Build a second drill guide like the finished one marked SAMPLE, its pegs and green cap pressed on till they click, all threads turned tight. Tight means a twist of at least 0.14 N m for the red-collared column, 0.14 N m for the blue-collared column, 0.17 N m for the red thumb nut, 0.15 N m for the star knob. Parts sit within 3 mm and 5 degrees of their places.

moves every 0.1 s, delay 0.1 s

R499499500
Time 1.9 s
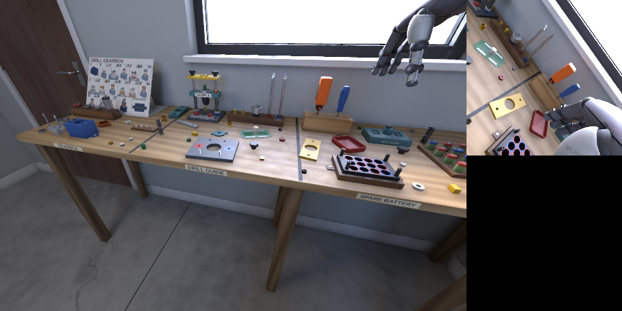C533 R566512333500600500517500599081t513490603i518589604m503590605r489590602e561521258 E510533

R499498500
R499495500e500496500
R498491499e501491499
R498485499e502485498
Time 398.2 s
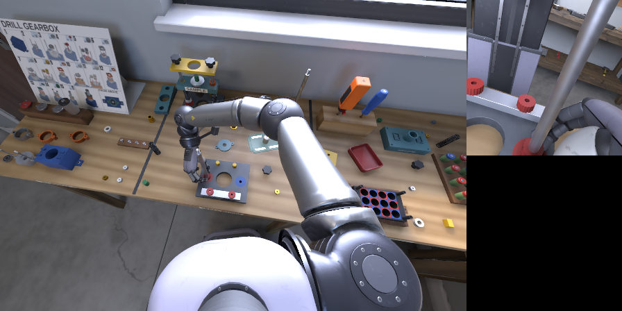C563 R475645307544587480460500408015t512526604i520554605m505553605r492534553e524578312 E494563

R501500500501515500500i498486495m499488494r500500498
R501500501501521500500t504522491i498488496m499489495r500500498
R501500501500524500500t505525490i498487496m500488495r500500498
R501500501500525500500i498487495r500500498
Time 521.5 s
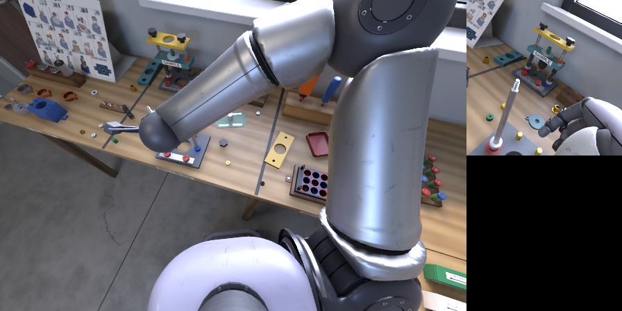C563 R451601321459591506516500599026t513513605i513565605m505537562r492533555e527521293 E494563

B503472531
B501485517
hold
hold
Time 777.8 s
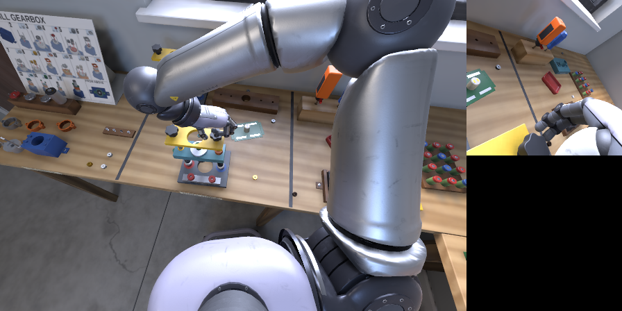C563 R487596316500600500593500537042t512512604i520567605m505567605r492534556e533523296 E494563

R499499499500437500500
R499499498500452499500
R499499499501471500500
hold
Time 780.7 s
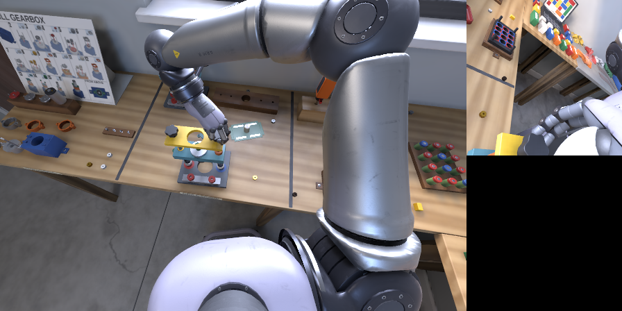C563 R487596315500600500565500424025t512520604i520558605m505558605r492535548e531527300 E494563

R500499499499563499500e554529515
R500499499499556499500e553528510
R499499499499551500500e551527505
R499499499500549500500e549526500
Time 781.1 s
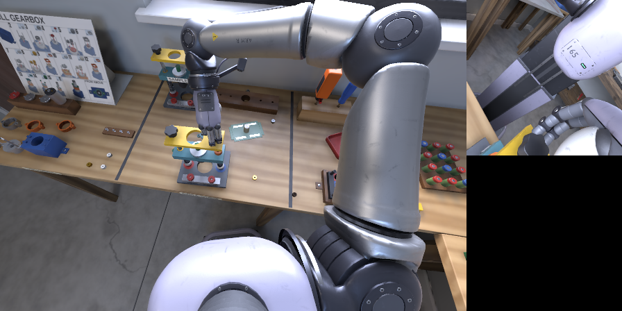C563 R487596315500600500500500400026t512520604i520558605m505558605r492536547e546535304 E494563

R499499499500549500500e546523496
R498499499500549500500
R498499499500549500500
R497499500500549500500t505517495m500490497
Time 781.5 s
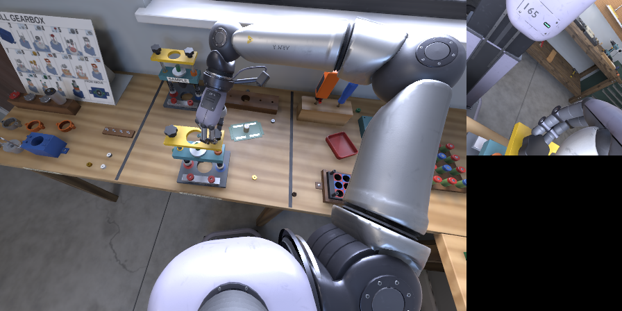C563 R487596315500600500449500414025t510521604i520558605m505559605r492536547e561542304 E494563

R497499500500549500500
R497499501500549500500
R497499502500550500500t507517495
R497499503500543501500
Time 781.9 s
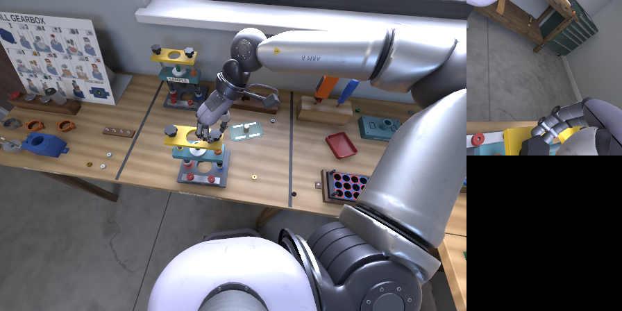C563 R487596315501600500412500452024t508521604i520557605m506559605r492536547e570539298 E494563

R498499502500529501500t510518495
hold
hold
Rt510518495i499491497m499493497
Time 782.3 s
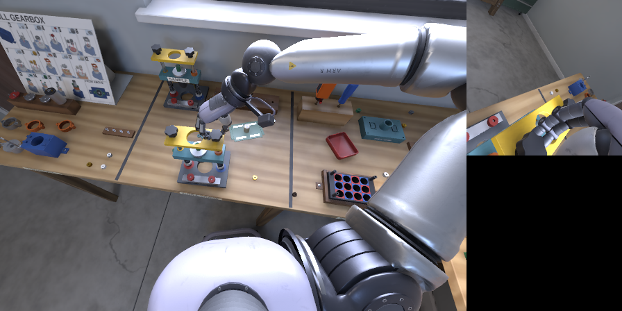C563 R487596315499600499401499487023t509521604i520558605m506557605r492536547e575534291 E494563

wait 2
Rt506510498i499495499m500497499
Rt500501500i499499500m501500500
Rt500498500i499501500m501502500
Rt500497500i499503500m500503500
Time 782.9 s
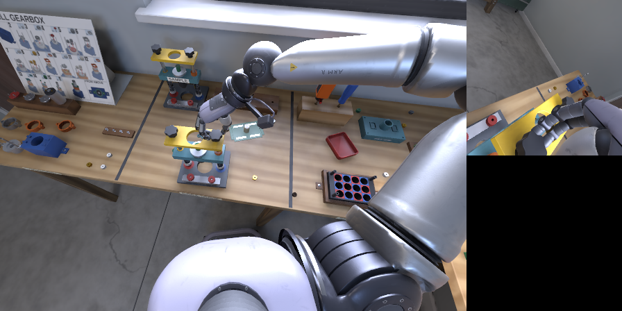C563 R487595315499600499401499489025t508521604i521558605m505557605r492536547e575534291 E494563

Rt501496500i500504500m500504500
Rt502493500i500507500m500507500r500499502
Rt503493500i500506500m500508500r500499504
Rt503495500m500506500r500499504
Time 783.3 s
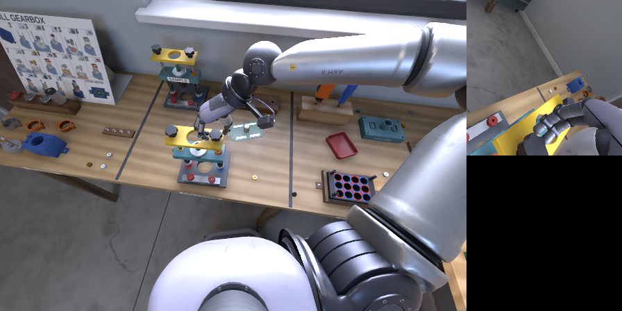C563 R487595315500600499401499489036t509515604i520564605m505563605r492535548e575533291 E494563

Rr500499505
Rt502499500r500499504
Rr500499504
hold
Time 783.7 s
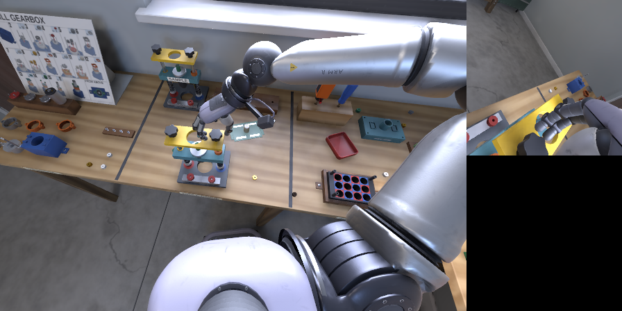C563 R487595315500600499401500489043t512512604i520566605m505568605r492534554e575533291 E494563

hold
R499500500500484499500
R499501501501467499500
R499501501500453500500
R498500501500450500500
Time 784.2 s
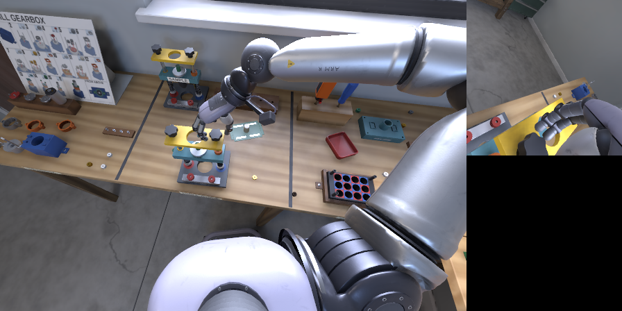C563 R487595316501600500403501476043t512512604i520567605m505568605r492533555e574536293 E494563

R498499499499462501500
hold
R499499498
hold
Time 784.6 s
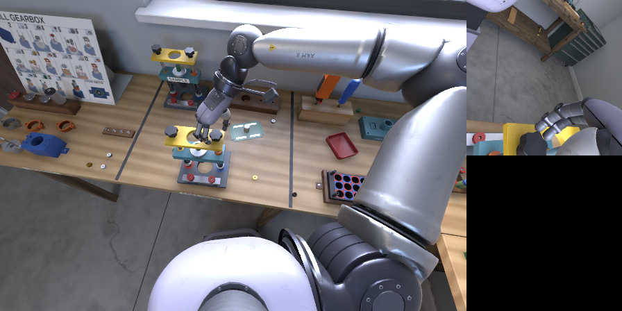C563 R487596315500600500423500436043t512512604i520567605m505568605r492533555e568541300 E494563

hold
hold
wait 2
Rt500508500i500492500m500492500
Rt500512500i500488500m500488500
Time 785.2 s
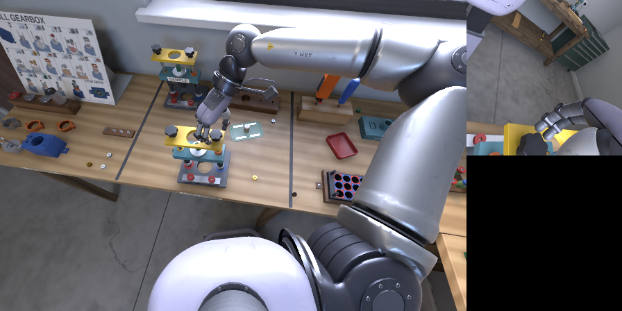C563 R487596316500600499424499435043t512512604i520567605m505568605r492533555e568542300 E494563

R500500499t500512500m500488500
Rt500501500i499500500m500501500
Rt501508498i499497499m500500499r500501498
Rt502516495i498493497m500496497r500500497
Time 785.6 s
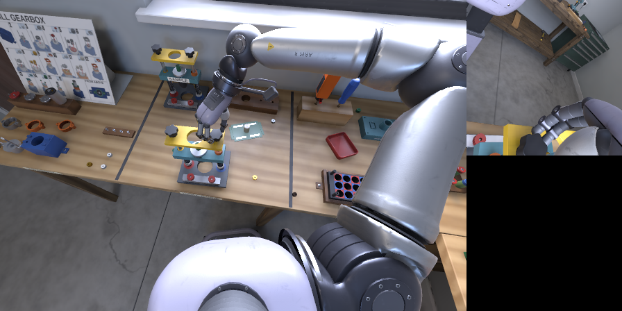C563 R487596316500600499424500435028t512519605i521560606m505559606r492533555e568542301 E494563

Rt501512497i499493498m500496498
Rt501513497i499489498m500493498r500500498
Rr500500498
Rr500500498
R499499499500504500500i499491498r500500498
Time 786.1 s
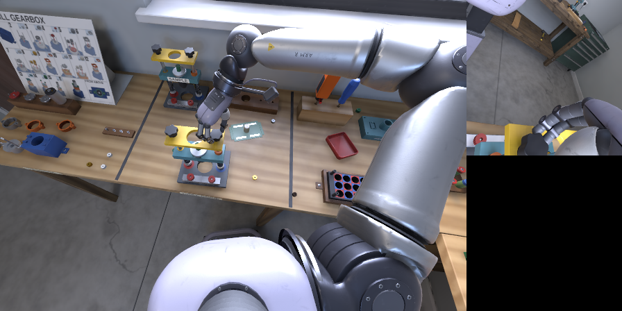C563 R487596315500600499424500435026t513521604i520560605m506559604r492534552e568542300 E494563

R499499499500512500500
R499499499501520500500t501514497r500500498
R499499499501525500500
R499499499500527500500t503515496i498491498m499493498r500501498
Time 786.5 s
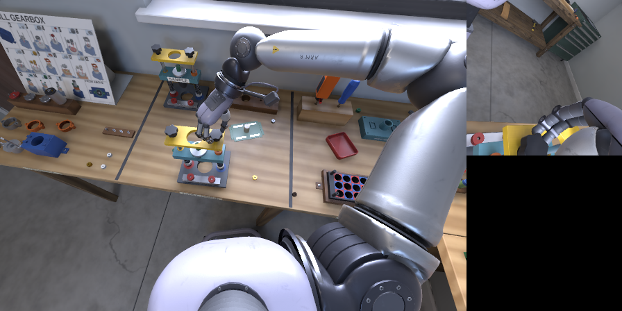C563 R487596315500600500416500445026t511521604i521559605m506559605r492534549e569541299 E494563

R499499500500527500500t505518495i498490498m499492498
R499499500500527500500t507520494i498490497m499490497
R499499501500527500500t509521494i498490497m499489496r500501499
R499499499500523500500
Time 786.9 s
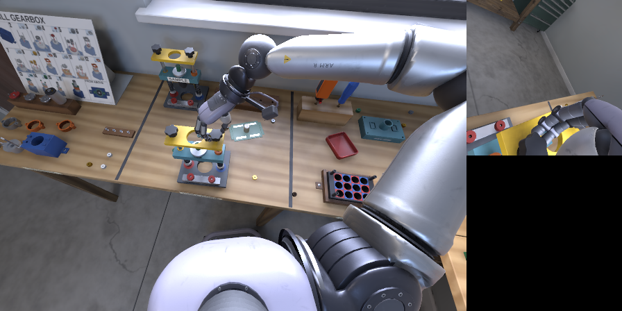C563 R487596315500600500404500472024t508522604i521558605m506559605r492535548e573537294 E494563

R500499498500515500500i498490497
Rt510519494i498489497m499492497r499501499
hold
R499499498t512519494
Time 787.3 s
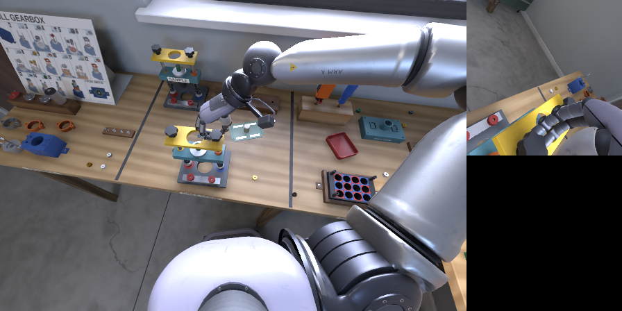C563 R487596315500600500401500488022t507523604i521558605m505557604r491536547e575534291 E494563

hold
hold
R499499498500507500500t513519494i497488497
R499499498500514500500
R499499498500520500500t514519493
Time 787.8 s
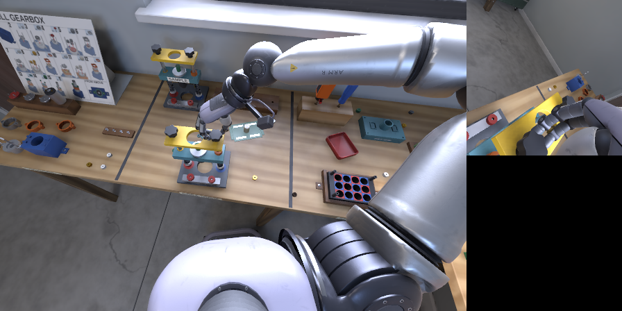C563 R487596315500600500400500492021t508523604i521558605m504556604r491536546e575533290 E494563

R499499498500521500500
R499499498500516499500
Rt515519493i497487496m500495498
R499499497
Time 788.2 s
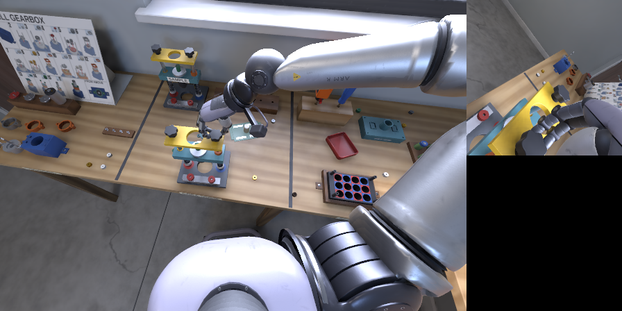C563 R487596316500600500401500511021t507524603i521558605m504556604r491536546e574528286 E494563

hold
hold
R499499497500501500500
hold
hold
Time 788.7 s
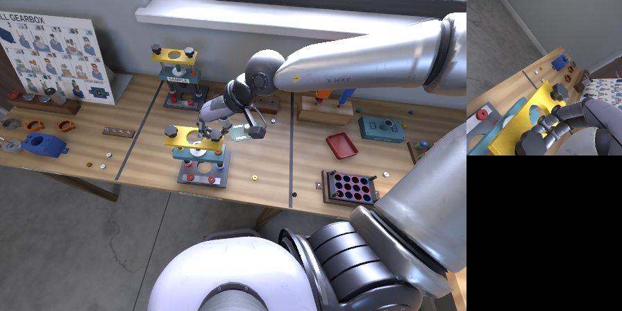C563 R487596316500600500401500513021t507524603i521558605m504556604r491536546e574527285 E494563

Rt513515496i497489497m500496499
Rt505505499i499496499m500499500
Rt500499500i500501500m500501500
Rt501498500i500502500m500502500
Rt501497500i500503500m500503500
Rt501496500i500504500m500504500
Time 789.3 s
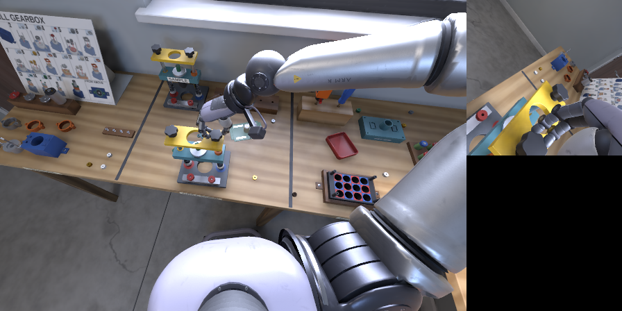C563 R487596316499600500401500513025t506521603i522560605m504558604r491536546e574527285 E494563

Rt504487501i499510500m500513501r500499504
Rt505487501i499508500m501511501r501497505
Rt505492501m501507501r501498506
Ri499501500r500499505
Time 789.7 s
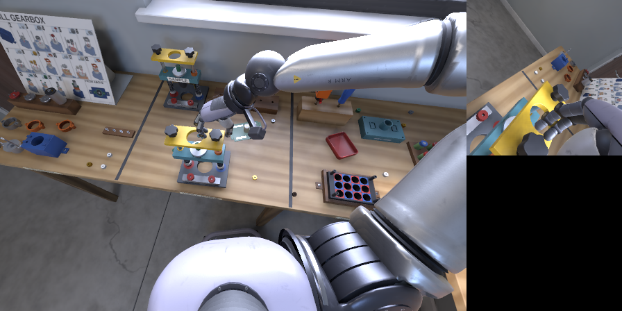C563 R487596315500600500401500514047t510510604i521569605m505569605r491534550e574526286 E494563

Rr500500504
hold
hold
Rt501496500i500504500m500504500
Rt501488500i500513500m500512500
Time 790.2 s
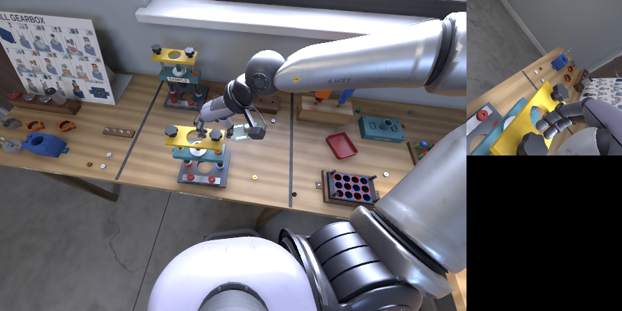C563 R487596315500600500401500513048t512509604i520569605m505570605r492534555e574526285 E494563

Rt500481499i500517500m500519500
hold
Ri500508498
hold
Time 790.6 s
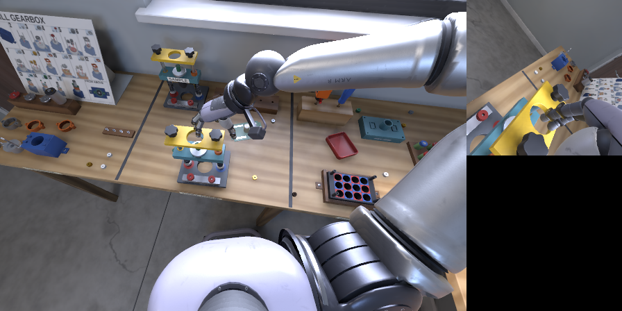C563 R487596315500600500401500513077t513494604i520584606m505584606r492534555e573526286 E494563

hold
hold
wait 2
R499498500
R500488499500497500500
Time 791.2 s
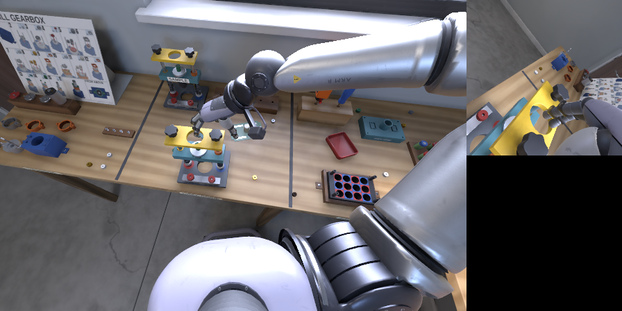C563 R487596315500600500401500513081t512490603i520589604m505589605r492534555e574526286 E494563

R500477497500492500500
R504470492500481499500
R507467486500469499500
R510469482500459500500
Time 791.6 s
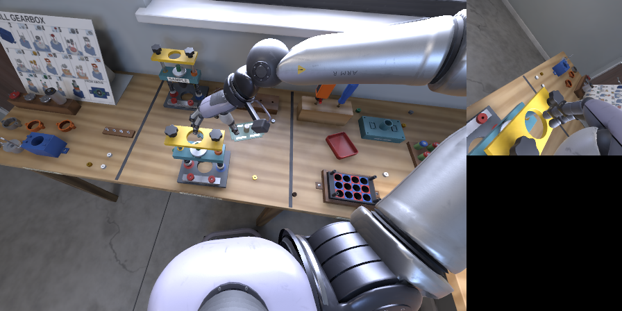C563 R488590315500600500400500506081t512490603i520589604m505589605r492534555e575528285 E494563

R512471479500453500500
R514472477500450501500
R514473475499451500500
R513475476499457500500
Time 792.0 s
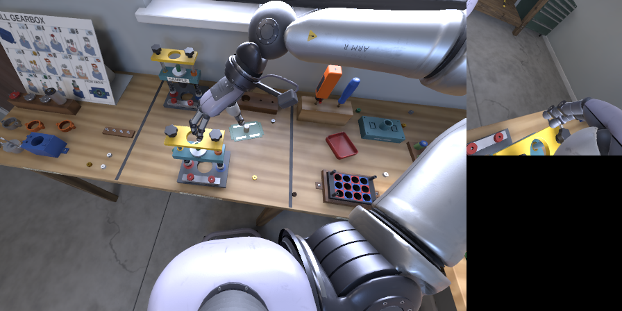C563 R491581309501600500408501460081t512490603i520589604m505589605r492534555e577533288 E494563

R511479479499466500500
R508485486500478500500
R504492492
hold
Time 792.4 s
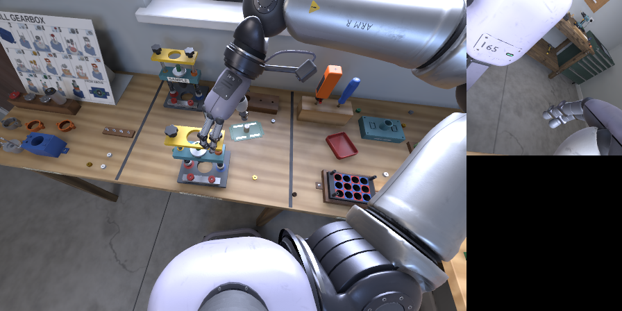C563 R496574302500600500432500427081t512490603i520589604m505589605r492534555e576534291 E494563

hold
hold
hold
hold
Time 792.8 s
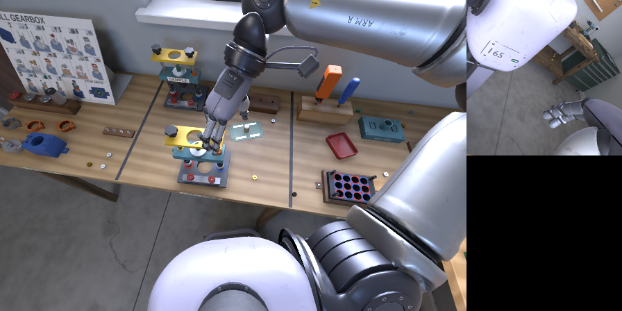C563 R496573301500600500435500424081t512490603i520589604m505589605r492534555e575534291 E494563

hold
hold
hold
hold
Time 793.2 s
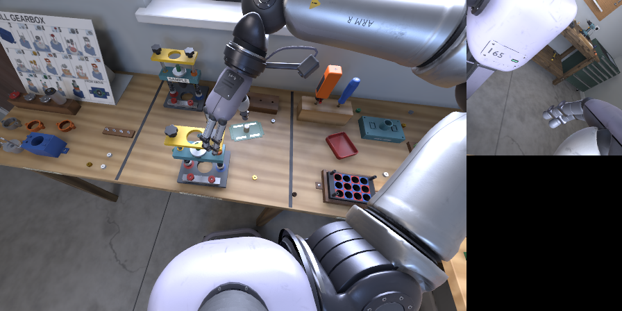C563 R496573301500600500435500424081t512490603i520589604m505589605r492534555e575534291 E494563

hold
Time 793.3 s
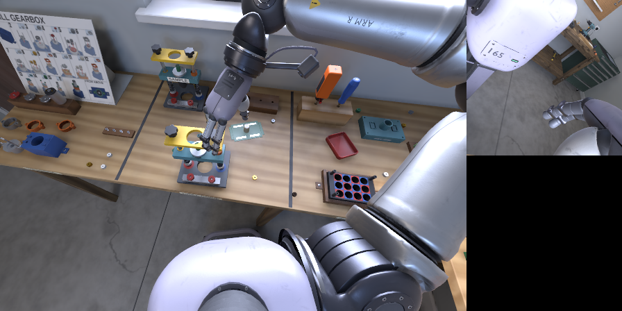C563 R496573301500600500435500424081t512490603i520589604m505589605r492534555e575534291 E494563

hold
hold
hold
hold
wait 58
done
